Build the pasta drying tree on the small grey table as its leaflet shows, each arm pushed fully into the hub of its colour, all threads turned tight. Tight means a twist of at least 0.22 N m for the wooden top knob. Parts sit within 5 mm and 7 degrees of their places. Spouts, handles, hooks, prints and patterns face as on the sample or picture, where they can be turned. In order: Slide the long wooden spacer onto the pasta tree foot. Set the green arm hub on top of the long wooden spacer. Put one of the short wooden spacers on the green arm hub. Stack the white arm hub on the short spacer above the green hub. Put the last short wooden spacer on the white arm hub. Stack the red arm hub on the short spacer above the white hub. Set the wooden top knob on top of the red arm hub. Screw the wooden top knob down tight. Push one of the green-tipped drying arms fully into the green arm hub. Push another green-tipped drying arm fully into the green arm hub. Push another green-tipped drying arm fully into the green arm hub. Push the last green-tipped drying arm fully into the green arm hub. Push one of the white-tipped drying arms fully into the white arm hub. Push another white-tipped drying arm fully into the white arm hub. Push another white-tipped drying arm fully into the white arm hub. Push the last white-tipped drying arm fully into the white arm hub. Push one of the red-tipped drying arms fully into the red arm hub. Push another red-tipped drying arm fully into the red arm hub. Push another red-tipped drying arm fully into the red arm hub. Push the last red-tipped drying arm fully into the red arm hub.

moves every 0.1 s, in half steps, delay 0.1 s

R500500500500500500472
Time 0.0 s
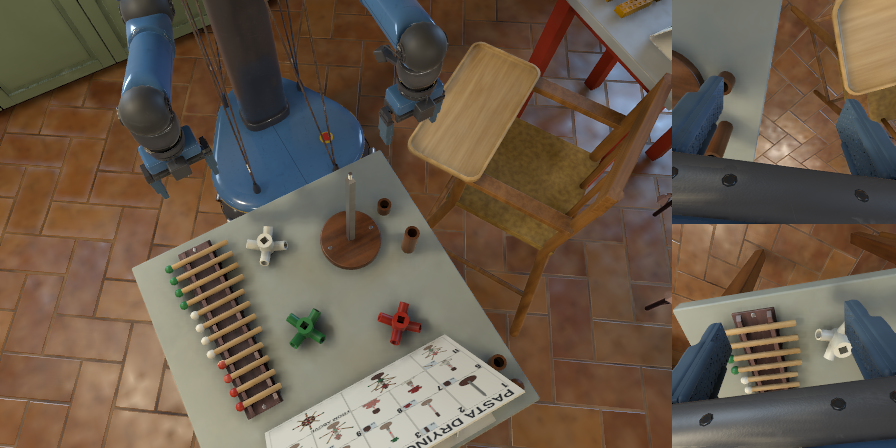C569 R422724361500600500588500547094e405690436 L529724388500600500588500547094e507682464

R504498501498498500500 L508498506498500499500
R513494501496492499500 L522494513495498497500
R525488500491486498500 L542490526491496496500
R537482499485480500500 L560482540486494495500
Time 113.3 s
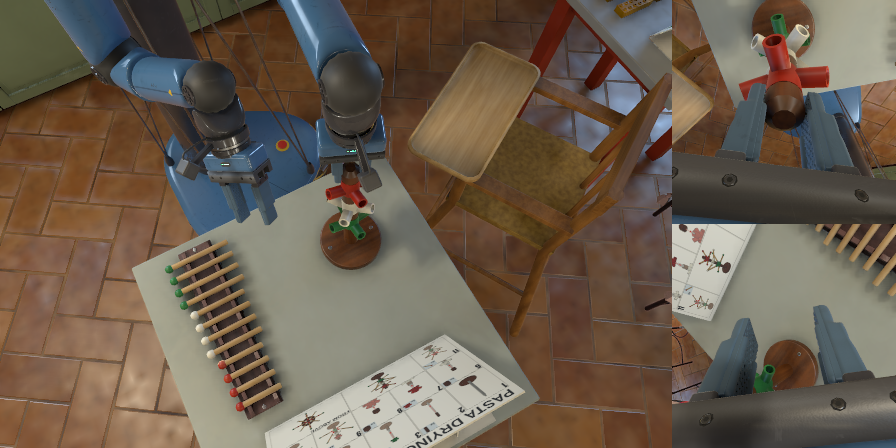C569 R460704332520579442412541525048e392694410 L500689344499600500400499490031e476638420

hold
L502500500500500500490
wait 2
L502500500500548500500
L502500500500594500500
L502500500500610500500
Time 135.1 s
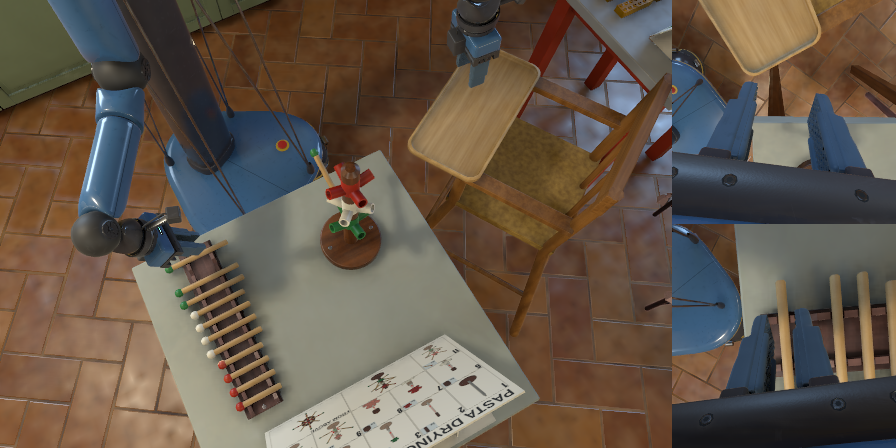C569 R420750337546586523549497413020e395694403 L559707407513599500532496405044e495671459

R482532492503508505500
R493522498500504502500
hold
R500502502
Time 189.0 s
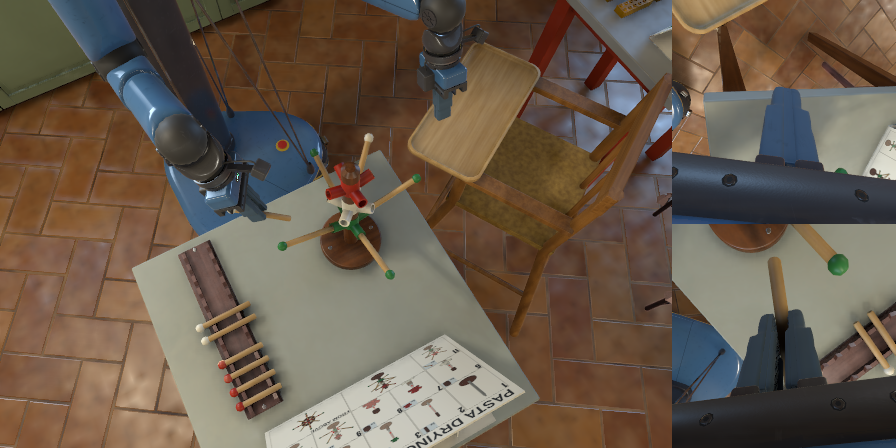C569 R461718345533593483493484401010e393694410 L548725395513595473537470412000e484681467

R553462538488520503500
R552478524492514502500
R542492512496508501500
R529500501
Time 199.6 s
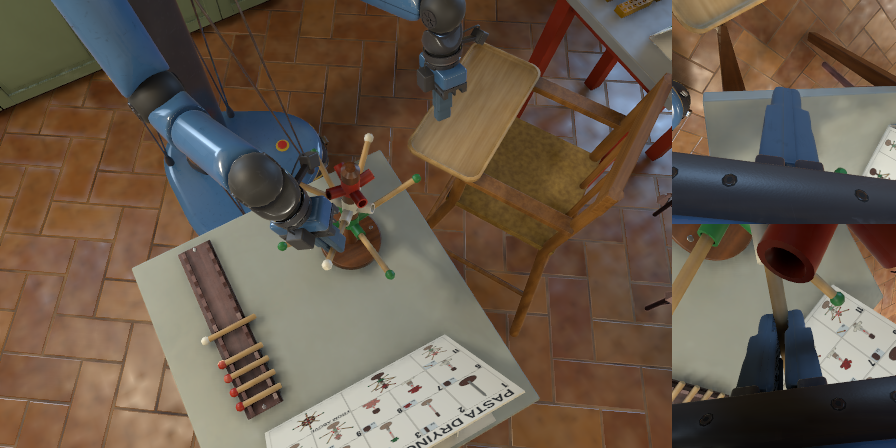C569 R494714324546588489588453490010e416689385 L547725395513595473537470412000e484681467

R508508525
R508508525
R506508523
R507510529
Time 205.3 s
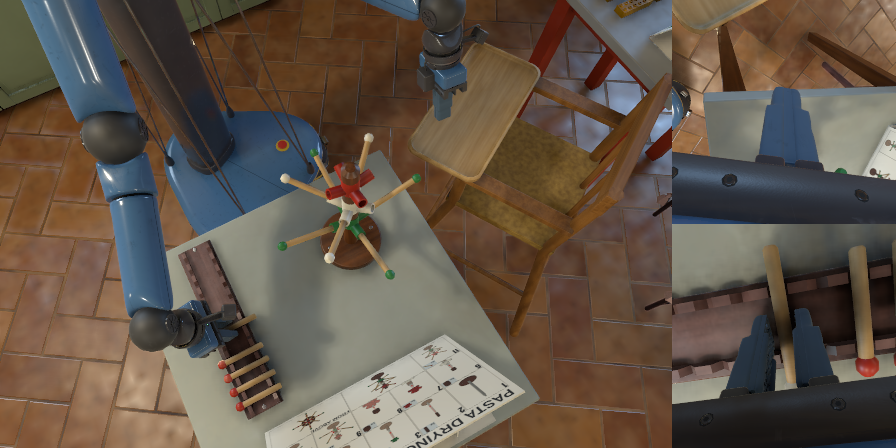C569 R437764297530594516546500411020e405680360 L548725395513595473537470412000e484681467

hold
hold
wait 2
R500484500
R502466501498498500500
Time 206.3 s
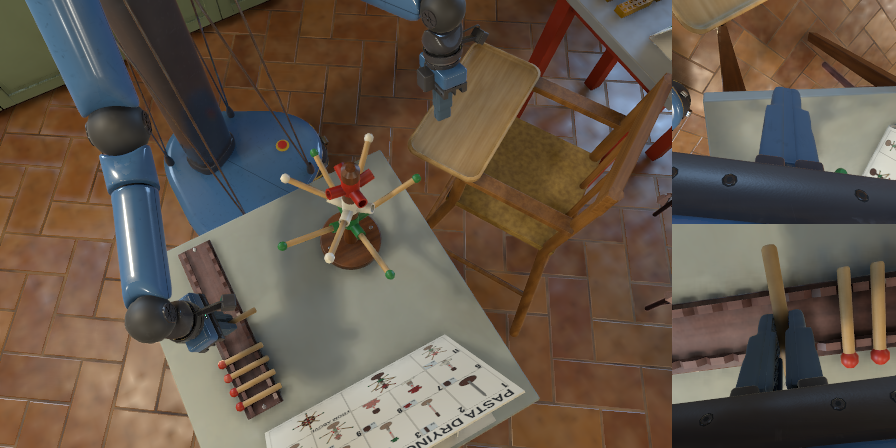C569 R441750298530595513551495414010e405684368 L548725395513595473537470412000e484681467

R548408519481470499500
R551412520479468499500
R547420523477468500500
R543428524478470502500
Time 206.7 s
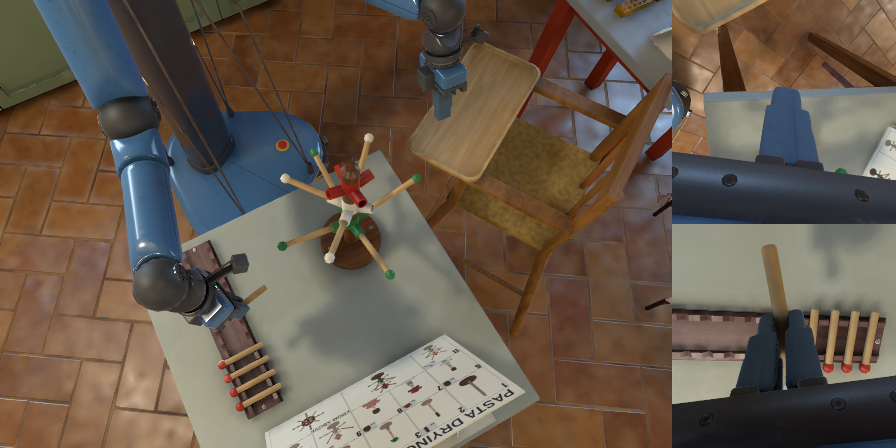C569 R451730302529596504569482430010e408687374 L548725395513595473537470412000e484681467

R541436523478470502500
R539444523478470504500
R539450525479470505500
R541454524477470506500
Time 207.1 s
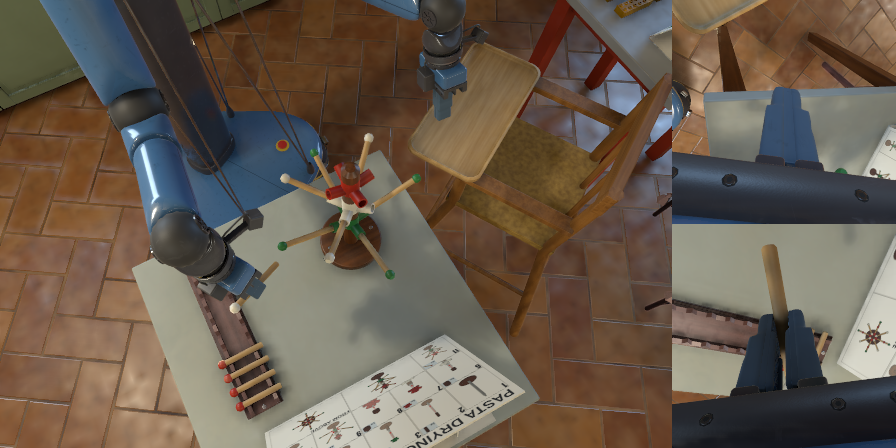C569 R460717307526596494584474452010e411687378 L548725395513595473537470412000e484681467

R544458526477470506500
R548462527479470507500
R553464528479470507500
R556466527479470507500
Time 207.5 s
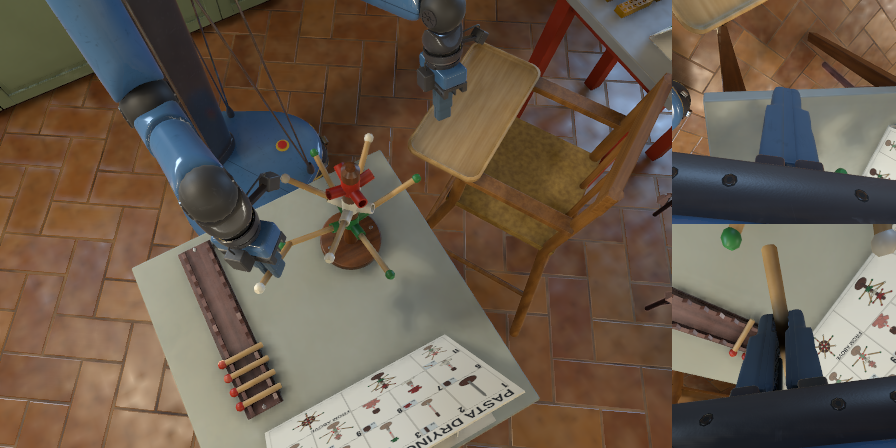C569 R471708313524596483593473477010e415688381 L548725395513595473537470412000e484681467

R558468524480470509500
R559470522480470511500
R559472520481470513500
R558474516483470515500
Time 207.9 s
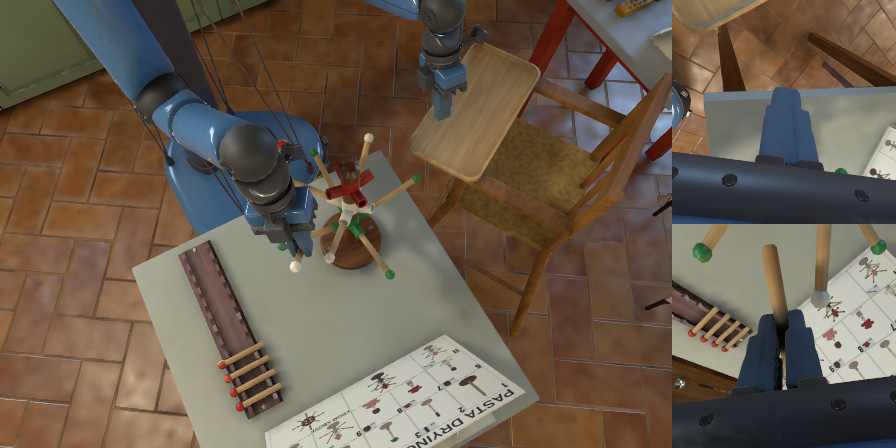C569 R484701318521594473598479503010e423686382 L548725395513595473537470412000e484681467

R556478510484470519500
R552480503485472520500
R549484498487474522500
R546486494489474523500
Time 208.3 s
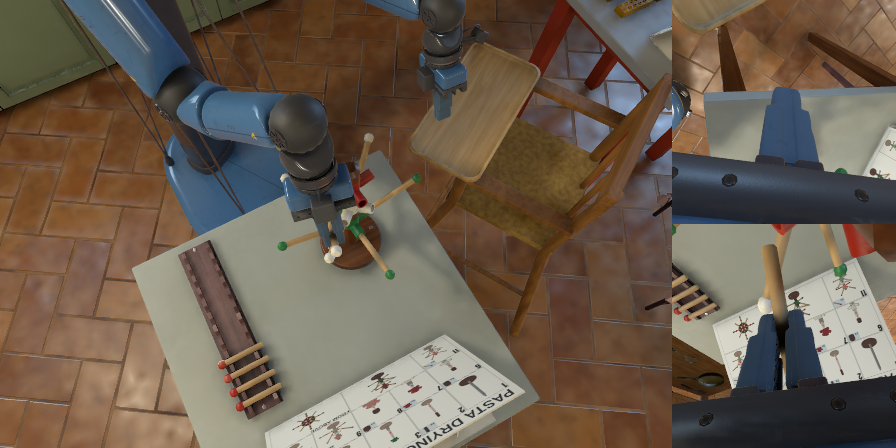C569 R496696320514593466596495527010e433681380 L548725395513595473537470412000e484681467

R544490493490474525500
R542496495490474527500
R541502500492474527500
R543508506494474526500
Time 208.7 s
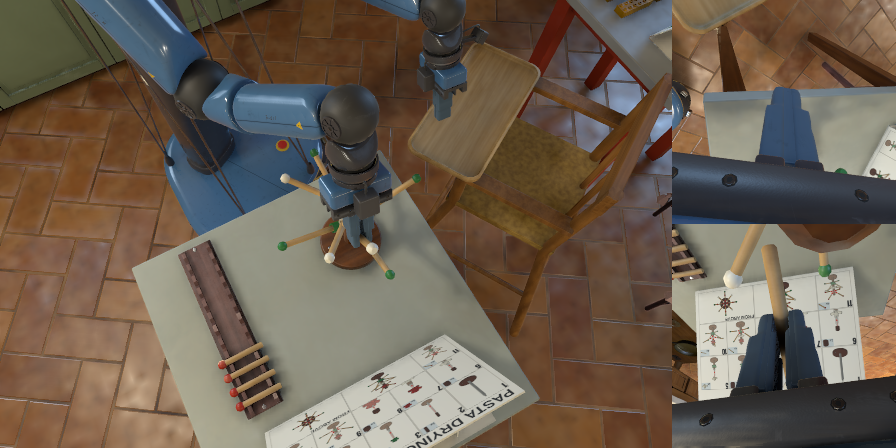C569 R506695318503592461588517545010e444674379 L548725395513595473537470412000e484681467

R545514513496474526500
R545520522498474525500
R547526529498474525500
R548532535498472525500
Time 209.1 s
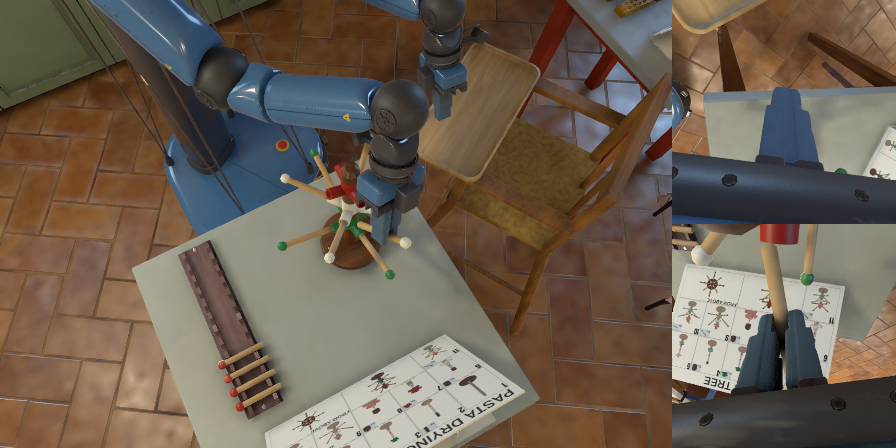C569 R515699322492591458572534561010e453668380 L548725395513595473537470412000e484681467

R546536542500472525500
R538538544504476522500
R529534542503480518500
R518530537502482514500
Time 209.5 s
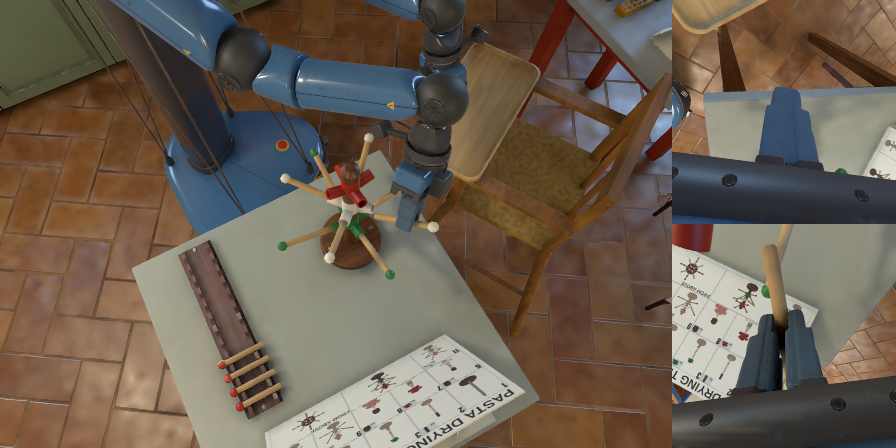C569 R525707331484589457551545573010e460662384 L548725396513595473537470412000e484681467

R503524526502488510500
R492514517
R492506508
R497502503500498500500
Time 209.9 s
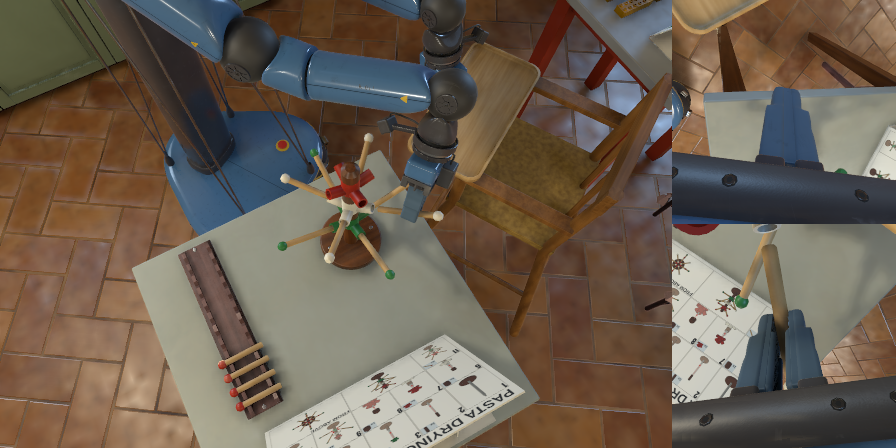C569 R526712336482588456543547577010e460663386 L548725395513595473537470412000e484681467

hold
hold
R496500501500502500495
R492502502502502500495
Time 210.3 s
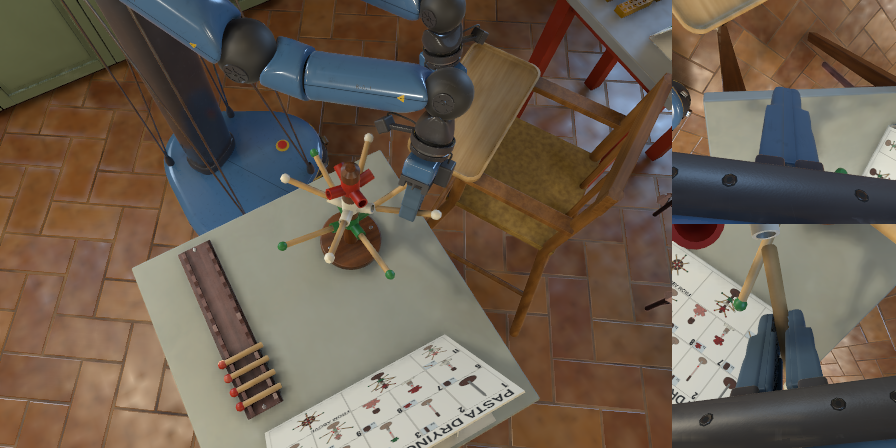C569 R525712336482588456542547577010e460663387 L548725395513595473537470412000e484681467

R486504503502500500495
R483504504
R481506505
R481506507
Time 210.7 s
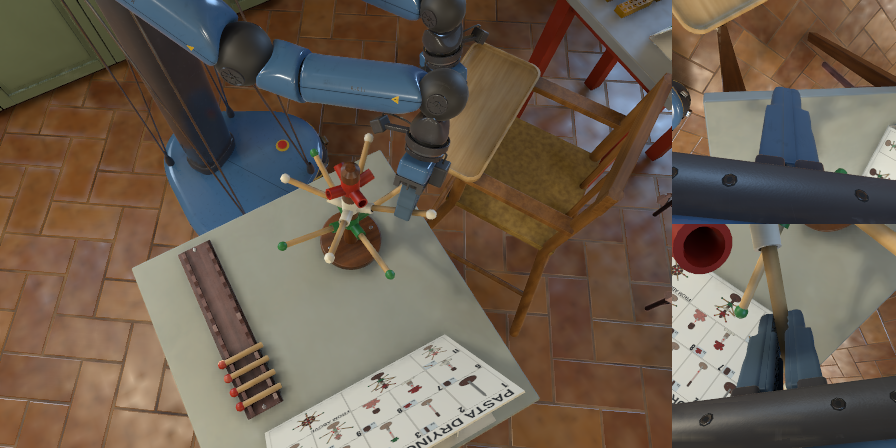C569 R523713337482588456543547577010e457667387 L548725395513595473537470412000e484681467

R477508508
R473510509
R471510509
R471510509
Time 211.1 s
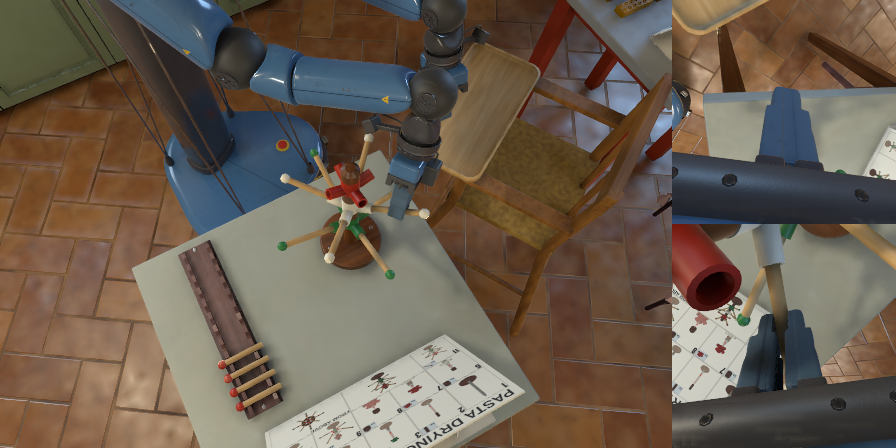C569 R520714338483588456542547577010e453671389 L548725395513595473537470412000e484681467

R471510509
R473510509501502504500
R471512509
hold
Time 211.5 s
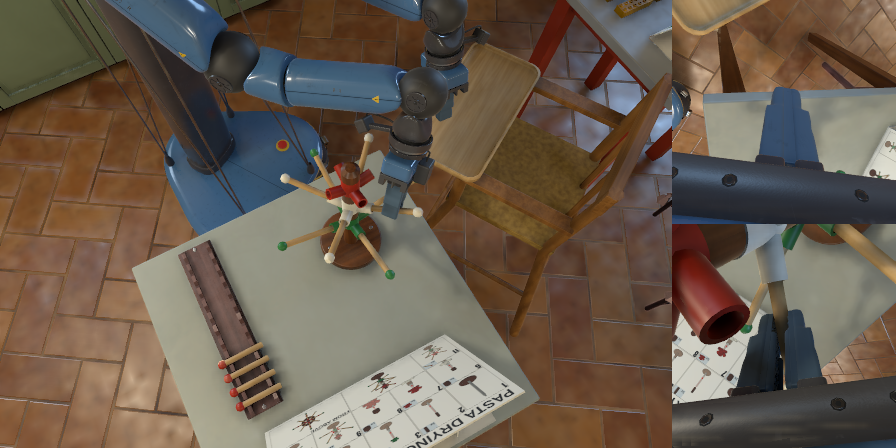C569 R518714338484588455542547577010e451673390 L549726395513595473537470412000e484681467

hold
R485506506503504505510
R496504501
R496502501
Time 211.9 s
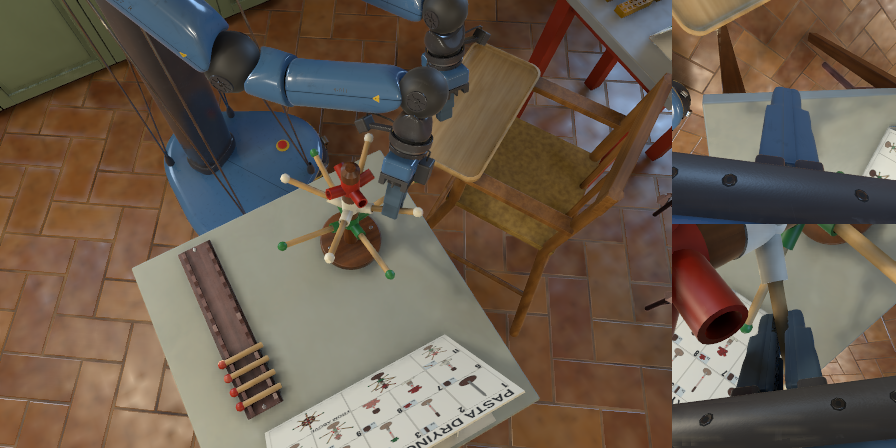C569 R518715338483588455542547577010e452671389 L548726395513595473537470412000e484681467

R496500501
R495500503
R493496506
R493486512
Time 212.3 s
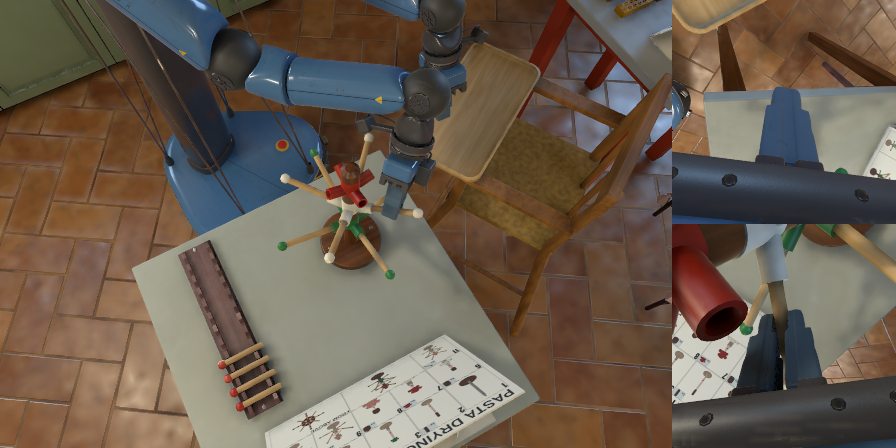C569 R518715338482588456543547577010e453671389 L548725395513595473537470412000e484681467

R494474518
R502462516500498498500
R513454509499494494500
R518452491498490492500
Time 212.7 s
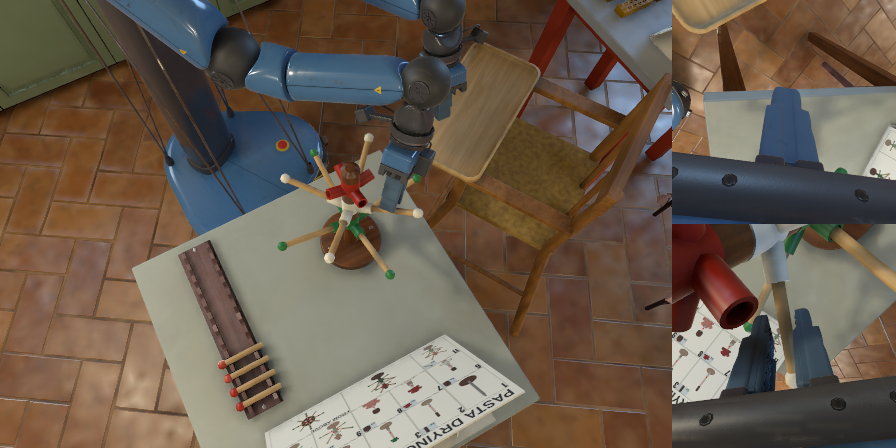C569 R518708341484588456542547578020e453671390 L547725396513595473537470412000e484681467

R517454471498490492500
R502462452500490494500
R485468440503488495500
R463474429503488497500
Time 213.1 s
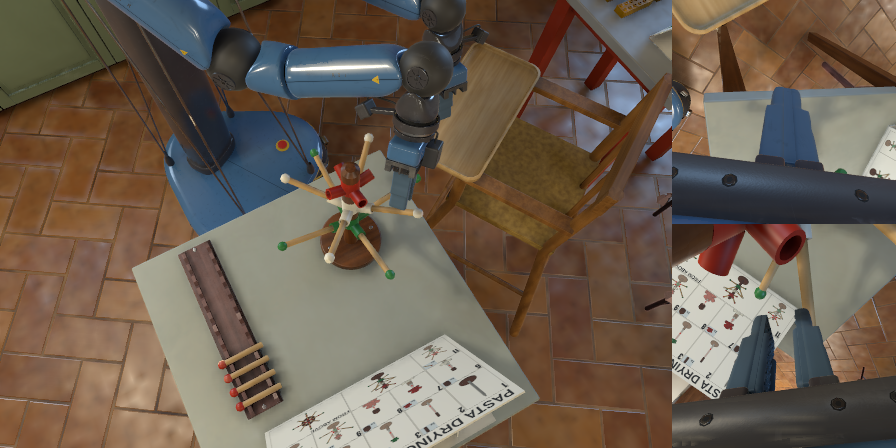C569 R520699334492589455538545581020e452670386 L548725396513595473537470412000e484681467

R445482423506490500500
R433492422509490502500
R427498426509488502500
R424506431509488502500
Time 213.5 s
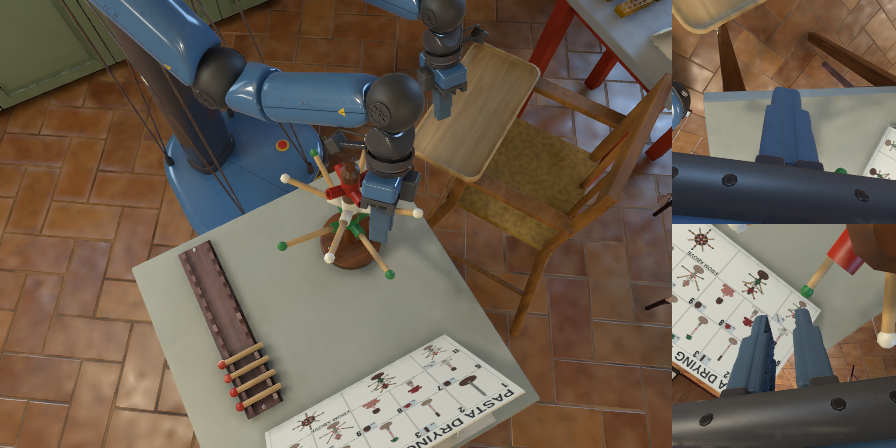C569 R508696317496591459531540586020e445673377 L548725395513595473537470412000e484681467

R421516440509488502500
R415528452509488502500
R412540465509488502500
R415550481511488501500
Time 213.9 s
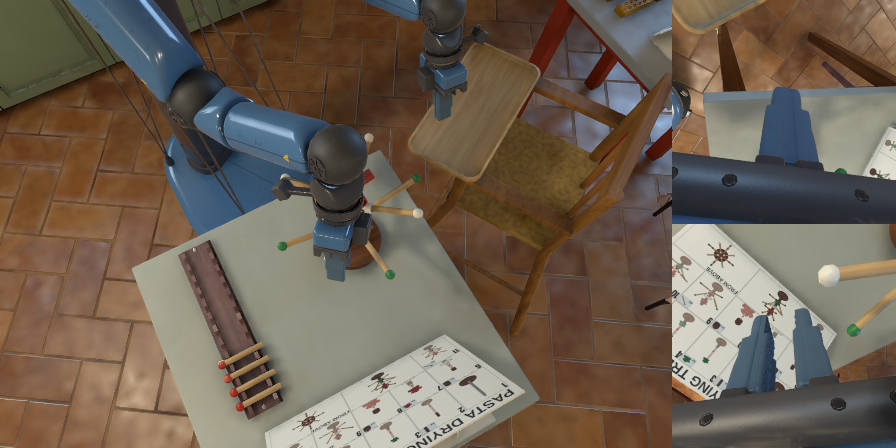C569 R490701305498594466522534591020e433678373 L548725395513595473537470412000e484681467

R416558493511488501500
R420566504511488501500
R422570512511488501500
R426572517511488501500
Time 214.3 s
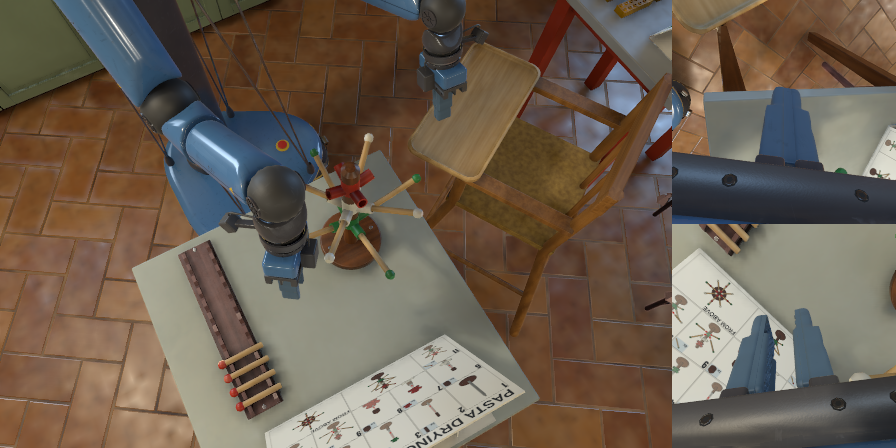C569 R471714304501596474513526596020e420685377 L548725395513595473537470412000e484681467

R427572521510488499500
R431568522510490499500
R437564520508492500500
R449556517506492500500
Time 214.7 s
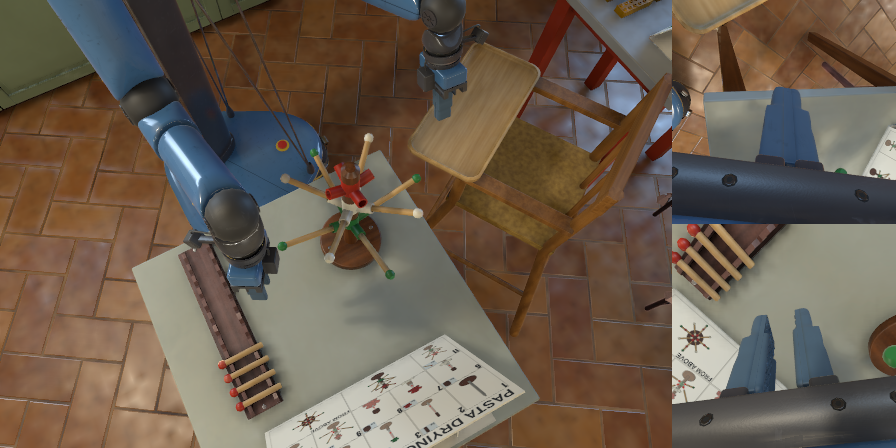C569 R456730308503598482505518598020e410690385 L548725395513595473537470412000e484681467

R460544514506494500500
R474528511504496501500
R483516506502498500500
R493508504
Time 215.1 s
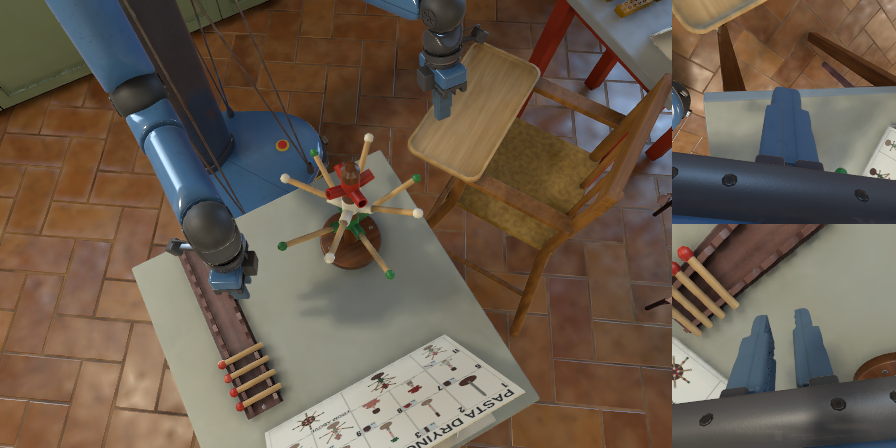C569 R448738311503599485501515599020e406691388 L548725395513595473537470412000e484681467

R498502500
hold
hold
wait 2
B500496505
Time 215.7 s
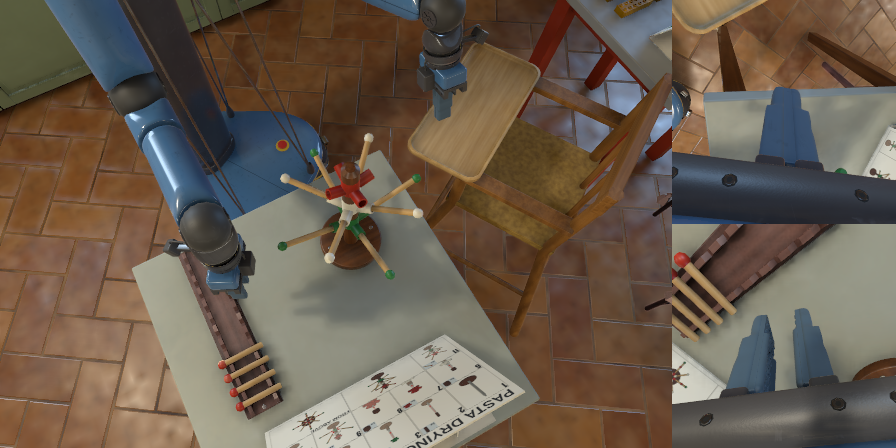C569 R447739311504599486501514599020e406691389 L548725395513595473537470412000e484681467

B501486518
B503473536
B504462550
B505456556
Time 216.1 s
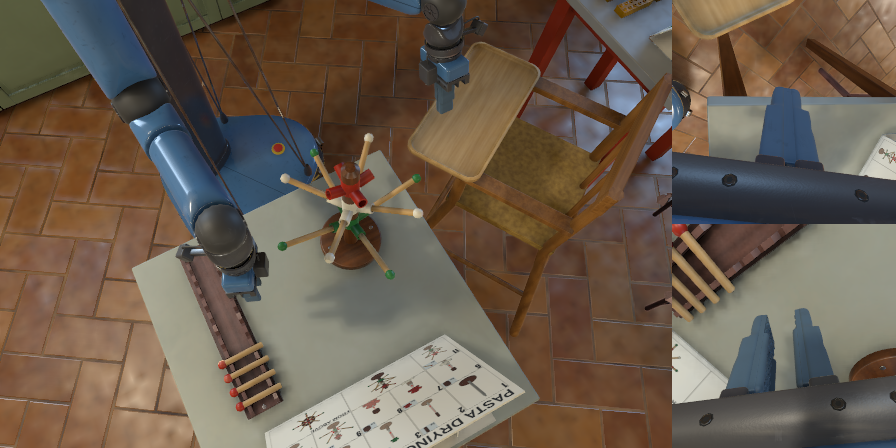C569 R458739308505599485491515598020e409691380 L550725401515595474546470416000e479681465

B505458554
B504466544
B502479528
hold
